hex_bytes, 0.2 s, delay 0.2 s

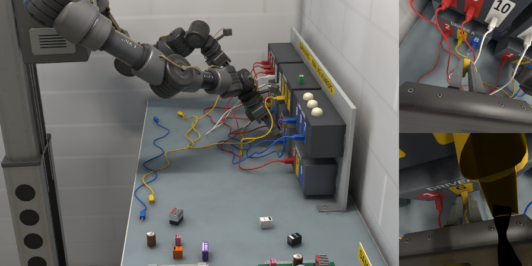R 237 757 1709, 58 82 2, 2 0 -100, 13. L 115 630 1912, 63 76 15, 23 0 -97, 13. Base. Camera 813, -1 41 91, 100 2 0

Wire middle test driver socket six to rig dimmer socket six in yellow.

7C88007DC800800800FFF800800800800800800FFF800800800
